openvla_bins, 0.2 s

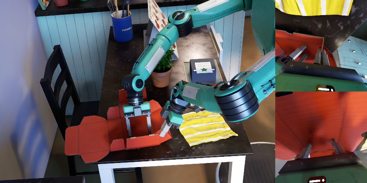R 9 170 1584, 13 98 16, 99 -14 7, 72. L 98 166 1503, -40 79 46, 13 54 -83, 3. Base. Camera 1043, -8 -83 -56

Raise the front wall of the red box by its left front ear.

128 128 128 128 128 128 169 110 131 127 131 143 105 0 128 128 128
